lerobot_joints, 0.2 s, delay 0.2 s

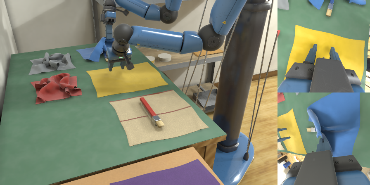R joints 36 7 106 27 -114 -22, 440 -358 884, 21 37 -91, -1 -93 -38, 2. L joints -23 13 86 32 -85 -66, 485 -84 839, 0 -57 -82, -100 1 0, 45. Torso joints 687. Base. Camera 762 927 1312, -30 -81 -50, -93 36 -2
{"right_j1.pos": 35.5, "right_j2.pos": 6.9, "right_j3.pos": 106.5, "right_j4.pos": 27.1, "right_j5.pos": -113.6, "right_j6.pos": -21.9, "right_grip.pos": 3, "left_j1.pos": -23.0, "left_j2.pos": 13.5, "left_j3.pos": 85.9, "left_j4.pos": 32.0, "left_j5.pos": -85.0, "left_j6.pos": -66.2, "left_grip.pos": 48, "t1.pos": 686.8, "forward.pos": 0.0, "left.pos": 0.0, "turn_left.pos": 0.0}

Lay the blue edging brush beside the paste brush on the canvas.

{"right_j1.pos": 35.6, "right_j2.pos": 6.9, "right_j3.pos": 106.4, "right_j4.pos": 27.2, "right_j5.pos": -113.6, "right_j6.pos": -21.9, "right_grip.pos": 0, "left_j1.pos": -25.5, "left_j2.pos": 15.1, "left_j3.pos": 84.5, "left_j4.pos": 30.0, "left_j5.pos": -84.8, "left_j6.pos": -64.3, "left_grip.pos": 45, "t1.pos": 686.8, "forward.pos": -0.1, "left.pos": 0.0, "turn_left.pos": 0.0}
